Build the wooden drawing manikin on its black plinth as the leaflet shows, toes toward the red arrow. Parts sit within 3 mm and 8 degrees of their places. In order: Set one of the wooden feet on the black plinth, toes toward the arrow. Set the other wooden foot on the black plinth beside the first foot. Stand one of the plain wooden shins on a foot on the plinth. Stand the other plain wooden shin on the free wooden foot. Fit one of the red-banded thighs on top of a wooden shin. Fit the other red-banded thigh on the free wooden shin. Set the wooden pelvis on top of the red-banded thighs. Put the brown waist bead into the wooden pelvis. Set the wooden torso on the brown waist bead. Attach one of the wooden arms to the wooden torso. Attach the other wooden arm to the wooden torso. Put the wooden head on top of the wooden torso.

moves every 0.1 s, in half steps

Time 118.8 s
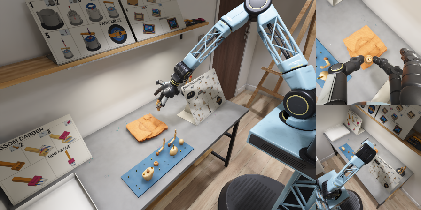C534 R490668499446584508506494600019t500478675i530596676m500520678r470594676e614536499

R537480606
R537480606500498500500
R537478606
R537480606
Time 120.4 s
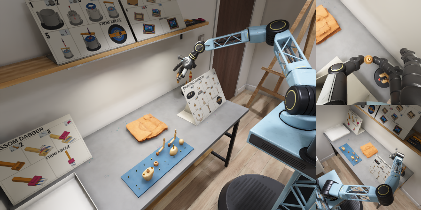C534 R529665585445584505502495600019t500478675i530596676m500520678r470594676e671579538

R562524586e535546512
R558524579500500500500e530546511
R550522568e521540510
R541516555
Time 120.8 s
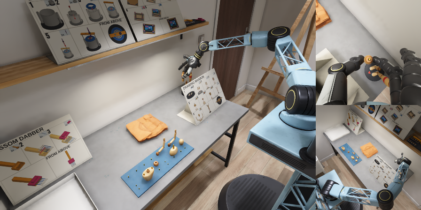C534 R541670601445583505501495600019t500478675i530596676m500520678r470594676e677589540

R530510543
R519508528
hold
R501498502
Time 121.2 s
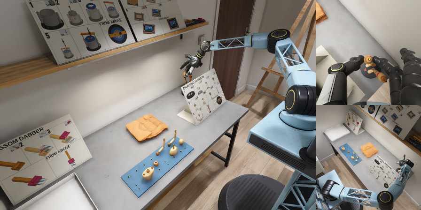C534 R544671606445583505501495600019t500478675i530596676m500520678r470594676e679593541

hold
R500500500
R505502507
R512504521499500498500
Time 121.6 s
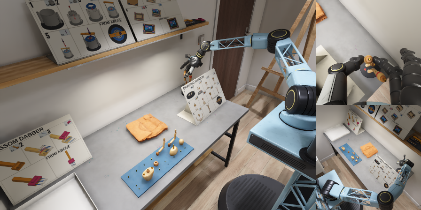C534 R545671607445584505502495600019t500478675i530596676m500520678r470594676e679593541

R519508531
R521512537497500500500
R519514531
R512516521
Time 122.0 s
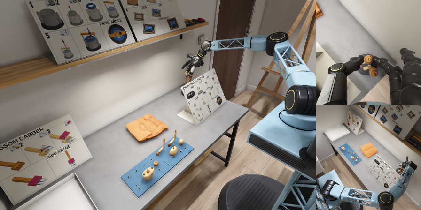C534 R549674614446584504501496600019t500478675i530596676m500520678r470594676e679598542

R504512509
R501506502
hold
hold
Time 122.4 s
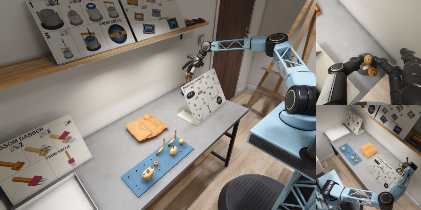C534 R549675614446584504502496600019t500478675i530596676m500520678r470594676e679599542

hold
R500502500
R500504500
R500506500
R500506500
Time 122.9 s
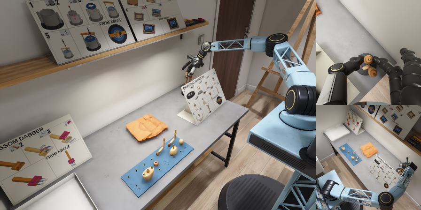C534 R549676615446584504502496600019t500478675i530596676m500520678r470594676e679599542

R500508500
R500510500
R499512498
R499512498
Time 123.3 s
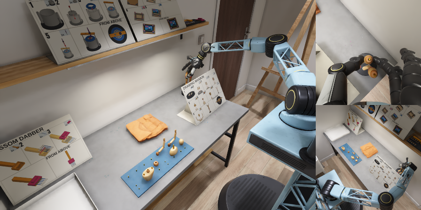C534 R549678615446584504502496600019t500478675i530596676m500520678r470594676e679601543

R500510500
hold
R500500500
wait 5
Rt500511496i500499500m500483494
Rt500504499i500499500m500494498
Rt500499500i500501500m500501500
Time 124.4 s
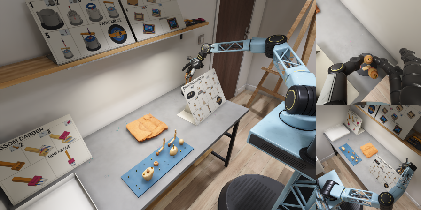C534 R549679615446584504502496600020t500477676i530595676m500521678r470594676e679601543

Ri500501500
Rt500499500
Rt500499500m500500499
Rt500497500m500502500
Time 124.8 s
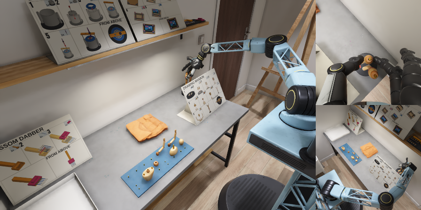C534 R549679615446584504502496600023t500475676i530596676m500522678r470594676e679601543

Rt500494500i500509495m500505500r500510495
Ri500516491r500517491
Rt500497500i500520487r500517491
R500496500i500518487r500516489
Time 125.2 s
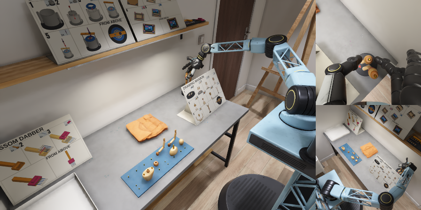C534 R549679615446584504502496600033t500471676i530613666m500527678r470611668e678601543

R500476500r500514490
R498454497t500498500i500508493m500502500r500511491
R481440479500506500500t500495500m500506500
R461438459500512500500t500491500i500503497m500509500r500502498
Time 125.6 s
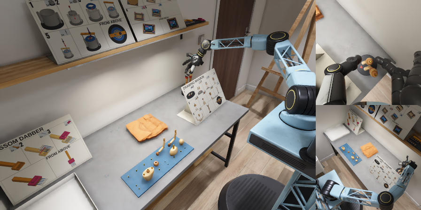C534 R547670612446584506505496600039t500468676i530623658m500530678r470620661e679596542

R442450438502514499500t500489500m500511500r500503497
R431468426502516499500t500488500m500511500r500503497e467422481
R426482422501516502500t500488500m500511500r500505496e455422480
R425486421501516502500t500489500m500510500r500503497
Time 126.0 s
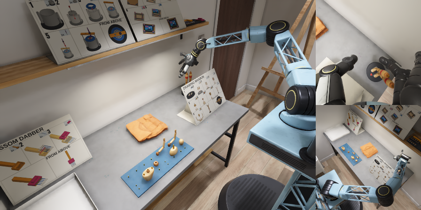C534 R532663597447584513516495599065t500455676i530624657m500543678r470620661e672580538

R425488418502516499500m500507500
R423490417502516499500r500505496
R424490419502516499500r500503497
R425492421502516499500e413426459
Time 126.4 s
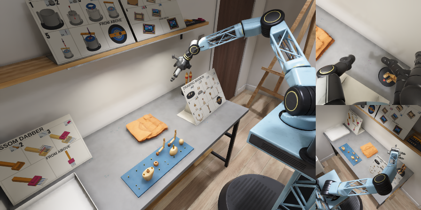C534 R517661580449584520528494596075t500450676i530624657m500548678r470620661e657564532

R424492419503516500500r500505496e405428452
R423492417502516499500r500505496e403434446
R425490418502516499500e404440443
R430492417502516499500r500503497e404446440
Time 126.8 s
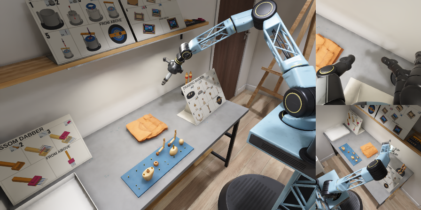C534 R501660563452584527540493592076t500449676i530624657m500548678r470623658e637551521

R435494411502516499500
R439498406502516499500
R448500402503516498500r500501499
R459504397503516498500
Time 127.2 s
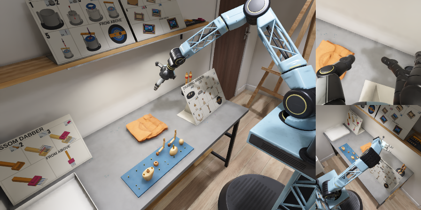C534 R489660543457584533550492586076t500449676i530624657m500548678r470624657e619541507

R472506393502516499500
R480508392502516499500
R490510392502516499500
R496514390502516499500
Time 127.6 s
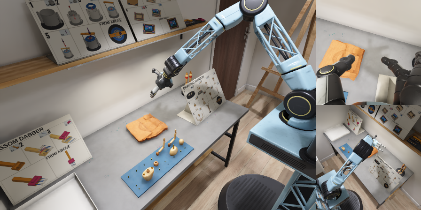C534 R486662520461583539560491580076t500449676i530624657m500548678r470624657e607535494

R505516392502514499500
R510518393500512497500
R513516393
R513518393
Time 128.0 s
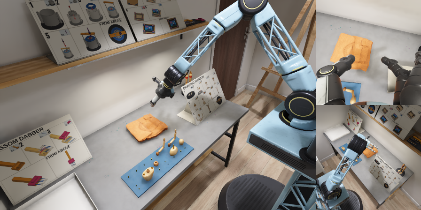C534 R488665497464583542565490575076t500449676i530624657m500548678r470624657e599531483

R516522394
R516524394
R520526396
R524530398
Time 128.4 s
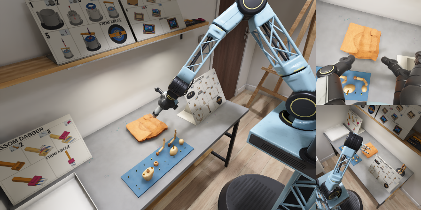C534 R492670475464583543565490575076t500449676i530624657m500548678r470624657e594530475

R529536402
R532542402e462514478
R536548409
R540552414
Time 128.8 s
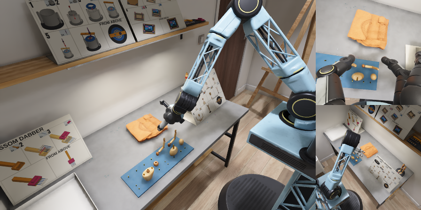C534 R499680455464583542565490575076t500449676i530624657m500548678r470624657e586533470

R542552417
R541552423
R535550434
R527546447
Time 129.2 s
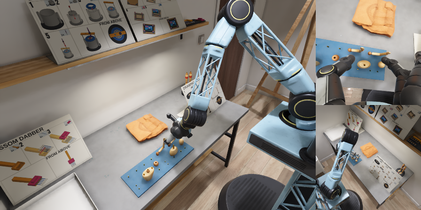C534 R507691440464583542565489575076t500449676i530624657m500548678r470624657e576538464

R519542467
R510536486
R505522497
R502508499
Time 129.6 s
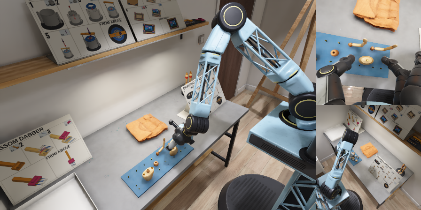C534 R509697437465583542565489575076t500449676i530624657m500548678r470624657e570544463

hold
hold
R500514500
R500532500
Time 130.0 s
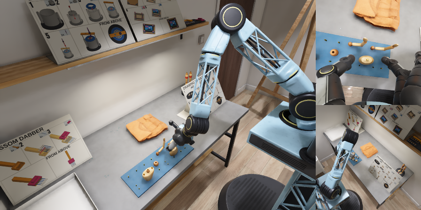C534 R509699437465583542565489575076t500449676i530624657m500548678r470624657e569545463

R500546500
R500552500500502500500
R501550502e468548510
R500546500
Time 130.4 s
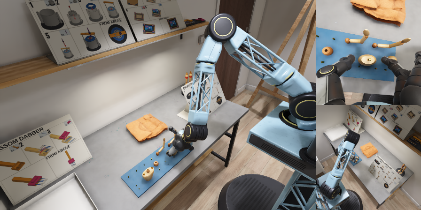C534 R509709437465584543566489574076t500449676i530624657m500548678r470624657e562554464

R500538500
R502528499
hold
R503504500
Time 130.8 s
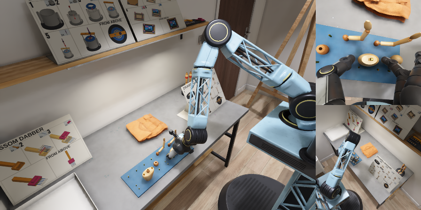C534 R509714437465583543566489575076t500449676i530624657m500548678r470624657e559559465

hold
R500500500
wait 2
R500498500t500502500m500498500
Rt500505500m500495500
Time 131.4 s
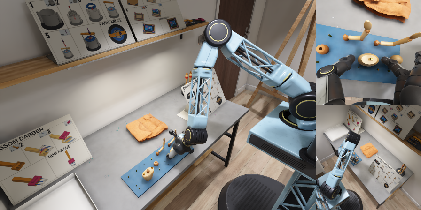C534 R509714437465583543566489575075t500449676i530624657m500548678r470624657e559559465

hold
Rt500505500m500495500
Rt500505500m500495500
Rt500505500m500495500
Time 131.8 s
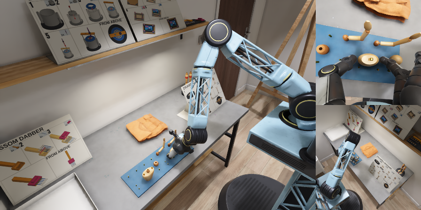C534 R509714437465583543566489575064t500455676i530624657m500543678r470624657e559559465

Rt500505500m500495500
Rt500505500m500499500
Rt500502499i500500501m500496499
Rt500506499i500497503m500489498r500495505
Rt500510498i500493506m500481496r500493506
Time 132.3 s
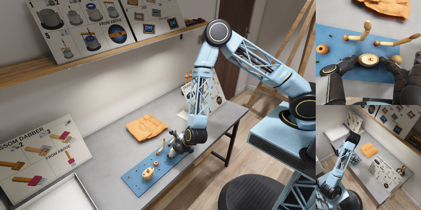C534 R509714437465583543566489575059t500458676i530624657m500540678r470624658e559559465

Rt500511498i500493506m500481496r500493506
Rt500513498i500492506m500481496r500492506
Ri500492506r500492506
R500496500i500492506r500492506
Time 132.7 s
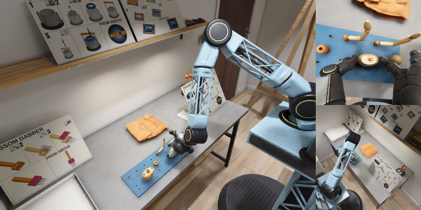C534 R509714437465583543566489575057t500458676i530615665m500539678r470614666e559559465

R500478500i500492505r500492505
R501456502i500492505r500492505
R500430510t500513497i500492505m500484496r500493504
R496414522t500511498i500492505m500489498r500493504
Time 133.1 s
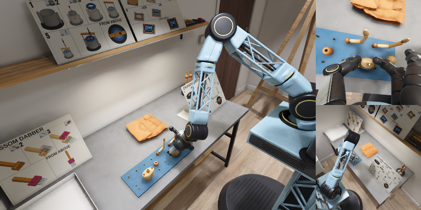C534 R509705438465583543566489575028t500470674i530605671m500521674r470605672e564551464

R490408541t500509499i500492504m500491499
R489428547t500496503i500522484m500507505r500522484
R493464529t500497503m500507505
Rt500500502m500503503
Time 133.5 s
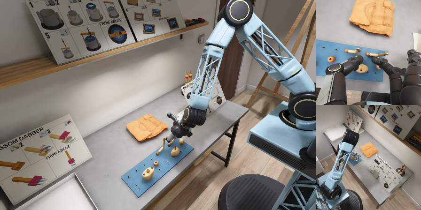C534 R507691445465584542566490575025t500473675i530617663m500521677r470618663e576539466

Rm500497501
Rt500504500m500496500
Rt500504500m500496500
Rt500504500m500495500
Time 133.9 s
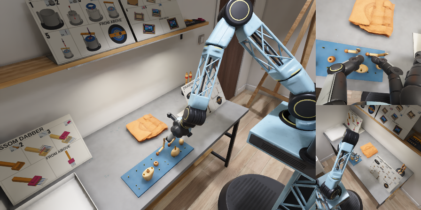C534 R507691445465583543566489575018t500476676i530624657m500518678r470625657e576539466

Rt500504500
Rt500504500m500495500
Rt500504500m500495500
Rt500504500m500495500
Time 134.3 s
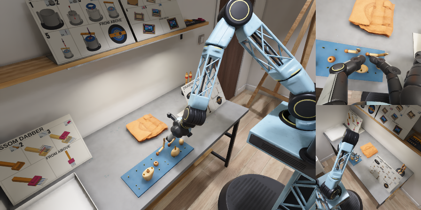C534 R507691445465583543566489575008t500481675i530624657m500512678r470625657e576539466

Rt500504500m500495500
Rt500504500m500496500
Rt500504500m500497500
R502498499501506502500t500498500m500507500
